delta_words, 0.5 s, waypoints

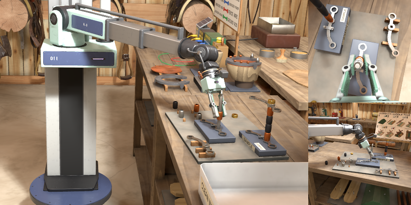R 263 612 1751, 23 84 -50, -91 0 -42, 20. Camera 713, 1 32 95, 100 -4 0

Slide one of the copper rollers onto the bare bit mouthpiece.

R down 36 tipaway 0 close 20
